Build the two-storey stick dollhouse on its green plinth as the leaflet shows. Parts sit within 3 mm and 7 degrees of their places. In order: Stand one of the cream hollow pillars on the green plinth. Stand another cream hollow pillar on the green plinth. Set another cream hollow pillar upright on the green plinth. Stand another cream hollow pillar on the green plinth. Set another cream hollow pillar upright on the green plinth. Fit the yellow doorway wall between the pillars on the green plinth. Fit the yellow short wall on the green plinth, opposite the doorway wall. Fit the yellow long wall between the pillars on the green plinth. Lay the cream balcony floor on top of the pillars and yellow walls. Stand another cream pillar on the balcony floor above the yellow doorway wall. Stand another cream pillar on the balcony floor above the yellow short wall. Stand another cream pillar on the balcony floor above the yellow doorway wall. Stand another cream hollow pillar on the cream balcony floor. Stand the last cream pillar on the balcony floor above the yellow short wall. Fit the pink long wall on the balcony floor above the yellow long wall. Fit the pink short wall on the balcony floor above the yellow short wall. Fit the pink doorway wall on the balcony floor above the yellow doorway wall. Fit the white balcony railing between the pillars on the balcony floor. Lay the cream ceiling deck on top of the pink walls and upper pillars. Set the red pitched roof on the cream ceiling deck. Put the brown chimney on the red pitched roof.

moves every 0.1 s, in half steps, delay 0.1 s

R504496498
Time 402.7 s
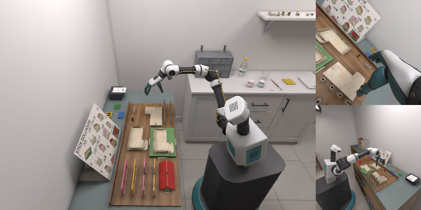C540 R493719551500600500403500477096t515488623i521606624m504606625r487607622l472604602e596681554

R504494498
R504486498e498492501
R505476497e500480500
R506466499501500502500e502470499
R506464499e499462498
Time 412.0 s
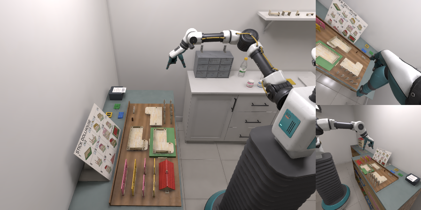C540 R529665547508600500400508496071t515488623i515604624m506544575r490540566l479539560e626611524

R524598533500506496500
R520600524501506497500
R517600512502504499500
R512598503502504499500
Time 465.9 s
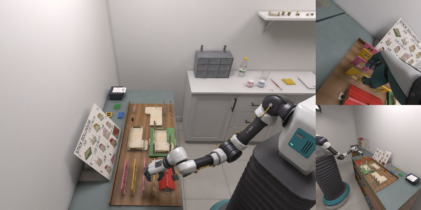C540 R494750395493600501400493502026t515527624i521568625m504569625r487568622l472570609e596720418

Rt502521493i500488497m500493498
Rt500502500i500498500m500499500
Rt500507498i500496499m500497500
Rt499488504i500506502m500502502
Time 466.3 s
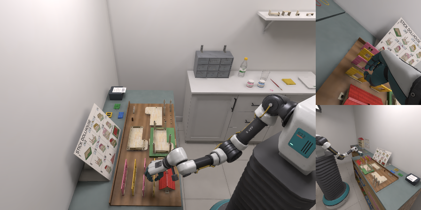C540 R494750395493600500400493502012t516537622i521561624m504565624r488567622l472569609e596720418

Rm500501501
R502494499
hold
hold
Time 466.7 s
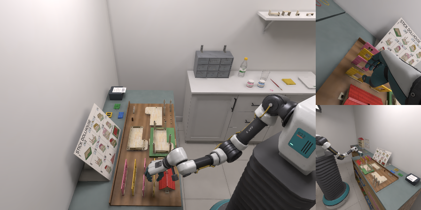C540 R493749395493600500400493502023t515528624i521566626m504566625r488567622l472569609e596720418

hold
R504518498498500501500
R504540500
R506544499
R504528498
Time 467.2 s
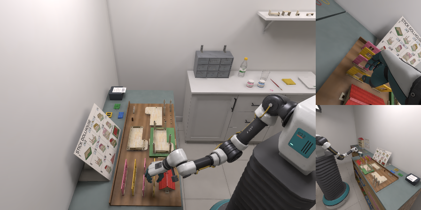C540 R494755395493600500400493502023t515528624i521566626m504566625r488567622l472569609e597721418

R502512499
R502502499
hold
hold
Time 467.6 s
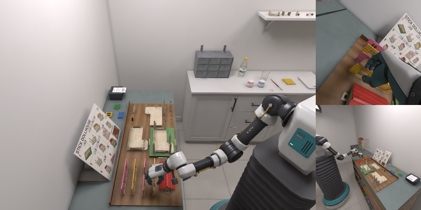C540 R494758395493600500400493502023t515528624i521566626m504566625r488567622l472569609e598721418

Rt499503500i501498500m500498500
Rt501509498i501496499m500496499
Rt501509498i501496499
Rt501509498i501496499m500496499
Rt501508498i500496499m500496498
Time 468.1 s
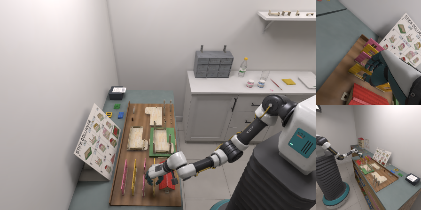C540 R494758395493600500400493502013t516535623i522562625m504563625r488567622l472569609e598721418

Rt501508498i500496499m500496498
Rt501507498i499496499m501496498
Rt501507497i500496498m501496498
Rt501508497
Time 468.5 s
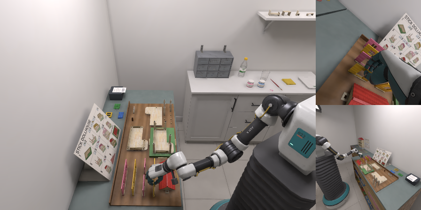C540 R494758395493600500400493502001t517543622i522559624m504559623r488567622l472569609e598721418

Rm500496498
Ri499496499
hold
R504494498
R502480499
R503462501500498500500
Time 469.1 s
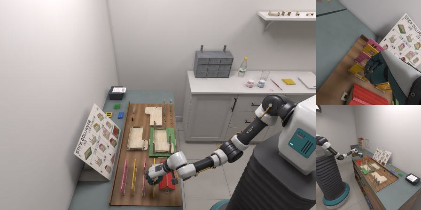C540 R494758394493600500400493502000t517543621i522558624m504558622r488567622l472569609e598721418

R503448505502492499500
R502444510502484499500
R500444518503474501500
R501452522503468501500
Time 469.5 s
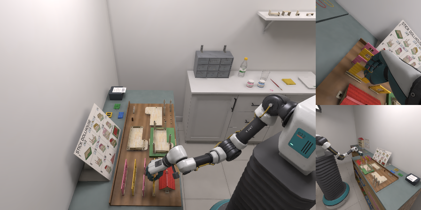C540 R493747397493600500401493491000t517543621i522559624m504558622r488567622l472569609e595720422

R502460523500466500500
R503462525500466500500
R501464526500468500500
R504464527501470502500
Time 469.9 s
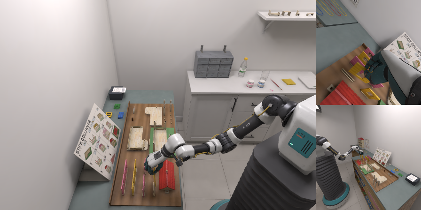C540 R493740401493600499405493470000t517543621i522559624m504558622r488567622l472569609e593719431

R505466529501470502500
R505466529502470499500
R506464531500472500500
R506464532500472500500
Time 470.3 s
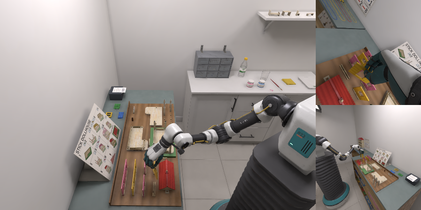C540 R494734407493600499414493450000t517543621i522559624m504558622r487567622l472569609e589715443

R507466534501474502500
R507468534500474500500
R508470536500474500500
R509470538500476500500
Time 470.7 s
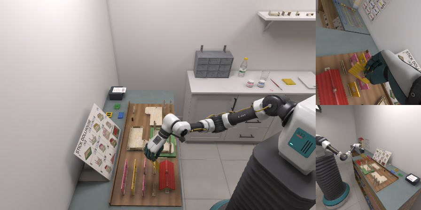C540 R495727415493600497425493434000t517543621i522559624m504558622r487567622l472569609e587708457

R509472538501476502500
R509474538501476502500
R512478539500476500500
R512482541500476500500
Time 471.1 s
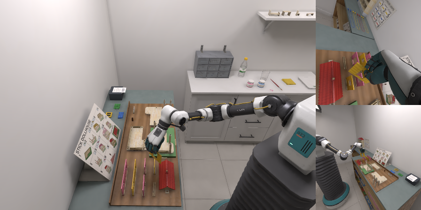C540 R497723423492600497438493422000t517543621i522559624m504558622r487567622l472569609e586699470

R513484542500474500500
R513486542500474500500
R514488544501474502500
R514494544501476502500
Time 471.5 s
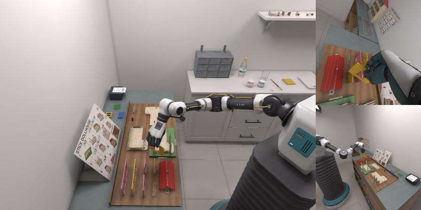C540 R499720433492600496456493410000t517543621i522559624m504558622r487567622l472569609e586685482

R514498544500476500500
R515498542500474500500
R517500541500474500500
R517504541500474500500
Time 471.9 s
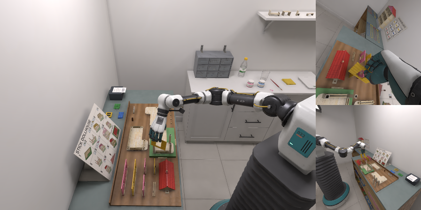C540 R502720441492600494471492405000t517543621i522559624m504558622r487567622l472569609e587680486

R517506541500474500500
R518508542501474502500
R518510542501474502500
R517512541501476502500
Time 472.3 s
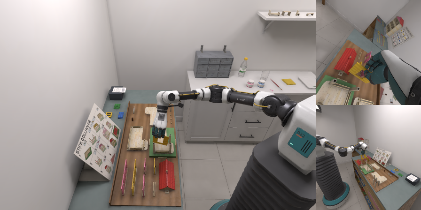C540 R505722450493599493490492401000t517543621i522559624m504558622r487567622l472569609e587676488

R516514534500478500500
R513514527500482500500
R509514515500488500500
R506512508
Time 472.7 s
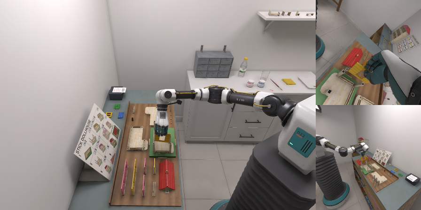C540 R507726457493599491504492400000t517543621i522559624m504558622r487567622l472569609e586677486

R505508502503498501500
hold
hold
hold
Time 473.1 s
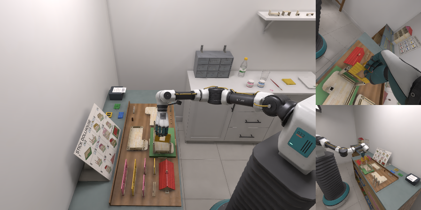C540 R508728458493599492506493400000t517543621i522559624m504558622r487567622l472569609e585678486

R502498499496498497500
R501502497494494496500
R503506496
R503508496497498499500
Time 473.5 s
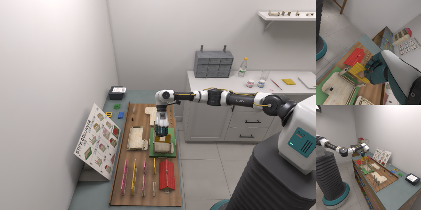C540 R507728458495599489509490401000t517543621i522559624m504558622r487567622l472569609e584680484

R504508498
R504508498
R508504498
R508500498
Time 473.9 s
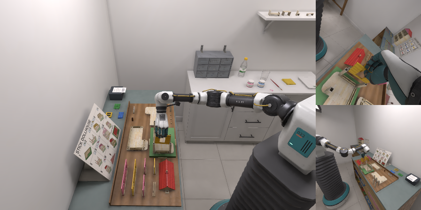C540 R507731458495599488509489401000t517543621i522559624m504558622r487567622l472569609e583681482

R504500500501500497500
R498502501501500493500
R495504498500500491500
R494506496500500491500
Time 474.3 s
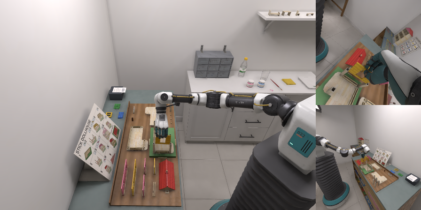C540 R508732458499599488509489401000t517543621i522559624m504558622r487567622l472569609e582682480

R498504496501500493500
hold
hold
hold
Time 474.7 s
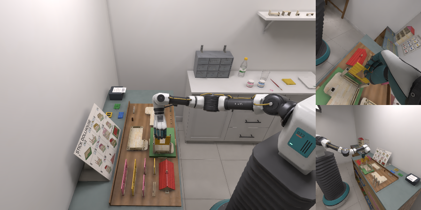C540 R507733458503599489508489401000t517543621i522559624m504558622r487567622l472569609e578684475

hold
R505496497
hold
hold
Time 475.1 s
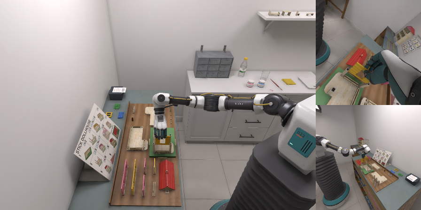C540 R507733458502599489508489401000t517543621i522559624m504558622r487567622l472569609e579684475

hold
R504512498
R501532497
R503552496
R503558496
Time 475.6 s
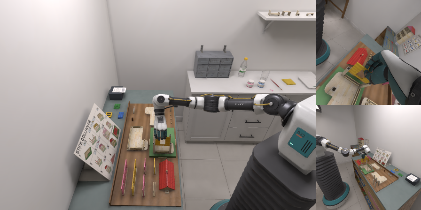C540 R507737458502599489508489401000t517543621i522559624m504558622r487567622l472569609e578685474

R504550498
R503532496
R505514497501500502500
R505502497
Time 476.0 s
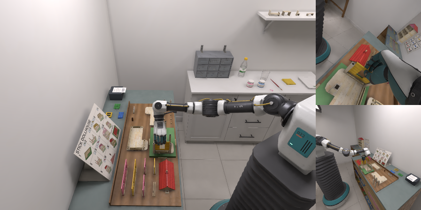C540 R506747458503599489508488401000t517543621i522559624m504558622r487567622l472569609e576688468

hold
hold
hold
R504496498500498500500
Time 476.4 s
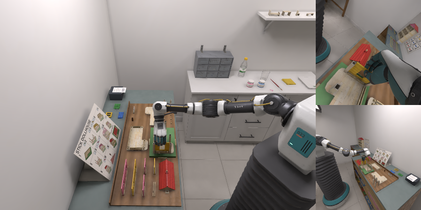C540 R506748458502599489508489401000t517543621i522559624m504558622r487567622l472569609e576688468

R504498498
R505500497
R506502499502500499500
R506502499
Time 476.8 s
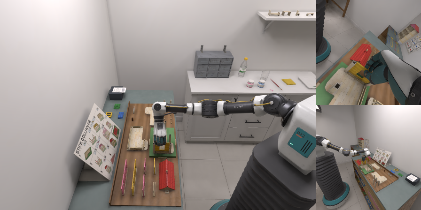C540 R506749458502599489509489401000t517543621i522559624m504558622r487567622l472569609e575688466

R505500497
R505502497
R505502497
R504504498499500498500
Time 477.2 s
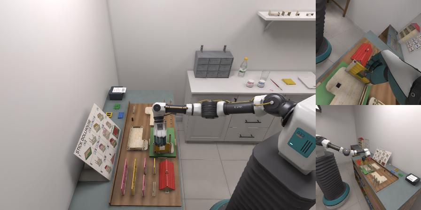C540 R506751458503599489509489401000t517543621i522559624m504558622r487567622l472569609e574688465

R504504498
R505502496501500497500
R505502497
hold
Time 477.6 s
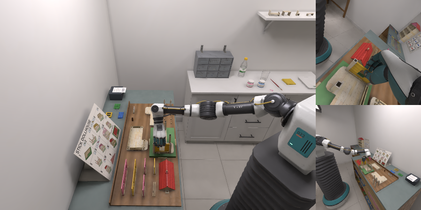C540 R506752458504599489509489401000t517543621i522559624m504557622r487567622l472569609e570686461

R507496497
R507494497
hold
hold
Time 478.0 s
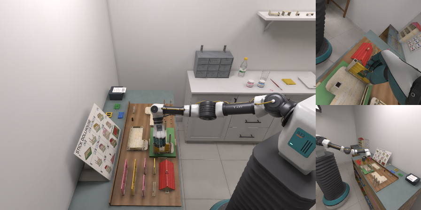C540 R506752458505599489509489401000t517543621i522559624m504557622r487567622l472569609e569685460

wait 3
Rt500504498i500498499m500498499
R508492498t500501500i500499500m500499500
Rt500498500i500502500m500502500r500502500l500502500
R507492497t500496500i500504500m500504500r500505500l500505500
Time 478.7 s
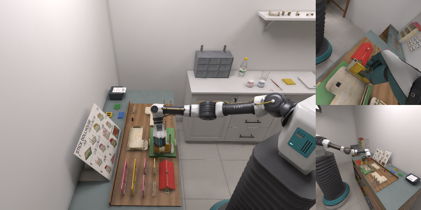C540 R506752458505599489509489401001t517543621i522559624m504558622r487567622l472569609e570685460

Rt499488501i500509500m500510501r500507500l500508500
Rt499486502i500508501m500509502r500503500l500503500
Rt499488502m500506502r500499500l500499500
Rt499492502i499502501m500503502
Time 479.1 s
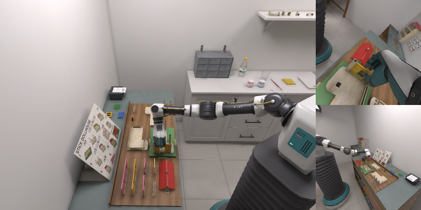C540 R506752458505599489509489401020t516532623i522567624m504567623r487573622l472576609e570686461

Ri499501501m500502501
Rt499497500i500501500
R507492497
R509492496t500499500
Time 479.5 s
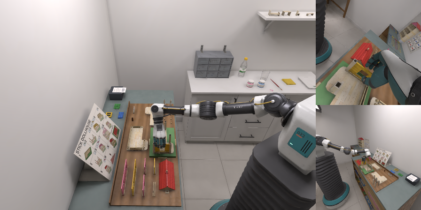C540 R506752458505599489509489401030t515524624i521570625m504570625r488571622l472573609e570686461

hold
hold
hold
hold
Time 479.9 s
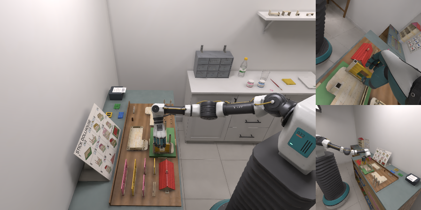C540 R506751458505599489509489401032t515523624i521570625m504570625r488571622l472573609e571687462

R505486497t500503500r500496500l500496500
R505476497t501515497i499493499m500496499
R506472499t500504499i500499500m500499500
R508472498t501514496i500492498m500495499
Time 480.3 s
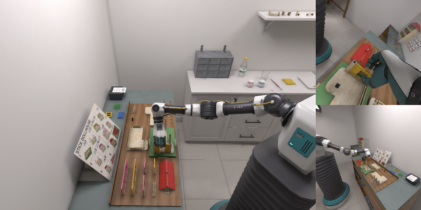C540 R506749458505599489509489401021t516532623i521567625m504568625r488567622l472570609e573687465

R506466499t499495502i500500501m500499501
R505460497t500504500i500498500m500499500
R503462496501508502500t499492502i500503501m500501501
R502470490501516502500
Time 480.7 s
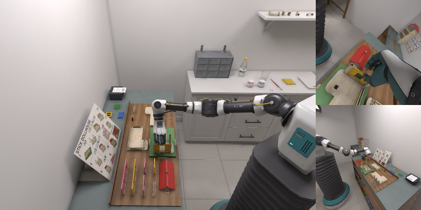C540 R506744458504599490509489401018t515533623i521565625m504566625r488567622l472569609e575687468

R503476488500522500500
R501476484500526500500
R499478483501530502500
R498478481499530503500
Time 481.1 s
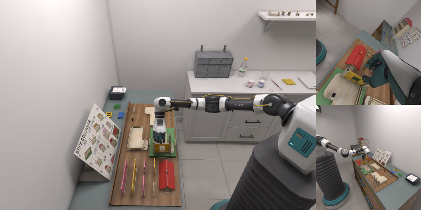C540 R506739456503599490494490401024t515528624i521567625m504567626r488567622l472569609e582686477

R497480479498530501500
R497482479500530500500
R496484478501530502500
R495484476501530502500
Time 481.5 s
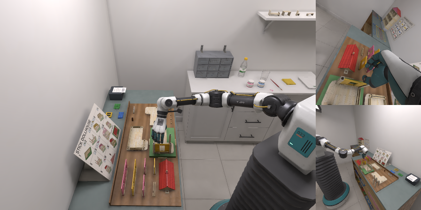C540 R505735452500599490473490404024t515528624i521567625m504567626r488567622l472569609e588682485

R495486476500528500500
R495490476500528500500
R493492475501526502500
R494496474501524502500
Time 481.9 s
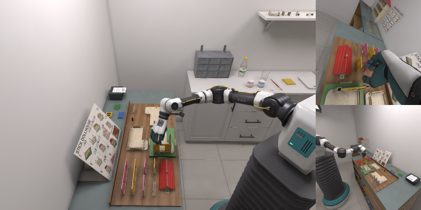C540 R503733447498600490453490412024t515528624i521567625m504567626r488567622l472569609e591679490

R494498474500524500500
R494500474500524500500
R493502475502522499500
R493504475503524501500
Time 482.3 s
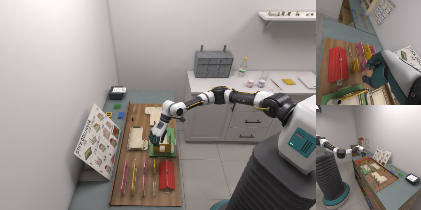C540 R501733442496600491439491422024t515528624i521567625m504567626r488567622l472569609e593681490

R494504474501524502500
R495506476500524500500
R496506478500524500500
R494508478501526502500
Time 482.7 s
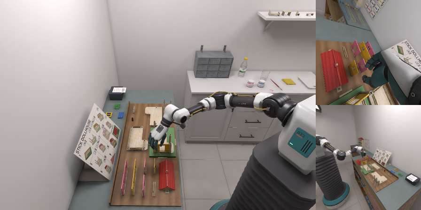C540 R500735438495600493426491433024t515528624i521567625m504567626r488567622l472569609e594689486

R495510480501526502500
R495512480502526499500
R497512479502528499500
R497512479500528500500
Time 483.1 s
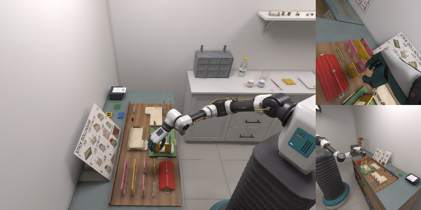C540 R498738433493600495413492451024t515528624i521567625m504567626r488567622l472569609e596701477

R498512481500528500500
R496514482502530499500
R497516484502530499500
R497516484502532499500
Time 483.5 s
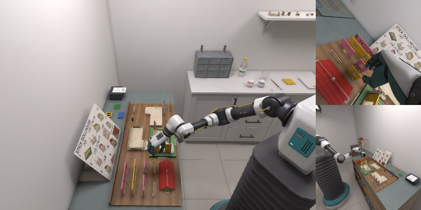C540 R497740430493600496406492468024t515528624i521567625m504567626r488567622l472569609e597708469

R497518484503532501500
R496518482503532501500
R498516486502526499500
R499514489500522500500
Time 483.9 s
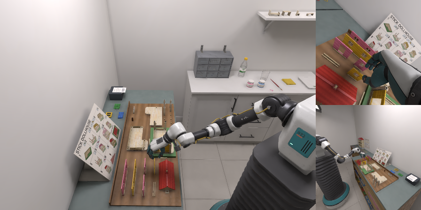C540 R496745427492600499401492490024t515528624i521567625m504567626r488567622l472569609e598716457

R499516494500514500500
R500514496502508499500
R501508497
hold
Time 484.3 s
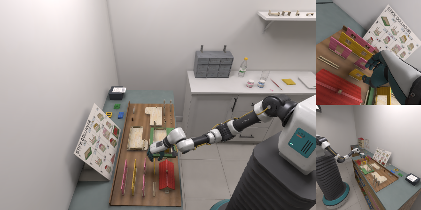C540 R495749426493600500400493502024t515528624i521567625m504567626r488567622l472569609e598719449

hold
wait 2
R502496499
R498496501
R498498501
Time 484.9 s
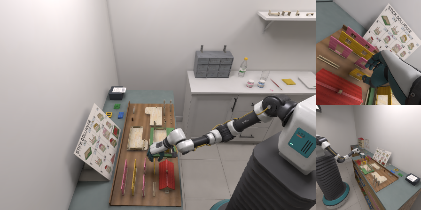C540 R495749426493600500400493502024t515528624i521567625m504567626r488567622l472569609e598719449

hold
hold
R502500499
R500520500
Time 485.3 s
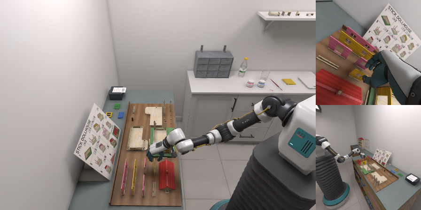C540 R495749426493600500400493502024t515528624i521567625m504567626r488567622l472569609e598719449

R497540499
R499542498
R501530497
R502514499
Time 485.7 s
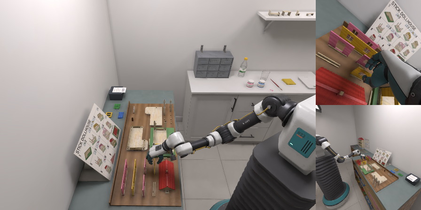C540 R494757426493600500400493502024t515528624i521567625m504567626r488567622l472569609e599720447

hold
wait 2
Rt500503500i501498500m499498500
Rt501509498i501496499m500496498
Rt501509498i501496499m500496498
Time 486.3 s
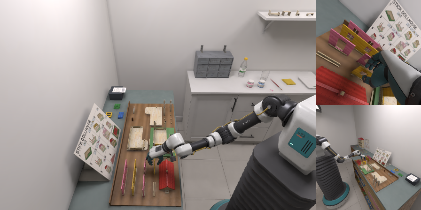C540 R494758426493600500400493502021t515529624i522565625m504566625r488567622l472569609e599720447

Rt501509498i500496499m500496498
Rt501507498i500496498m500496498
Rt501507498i500496498m500496498
Rt501506498i500496498m500496498
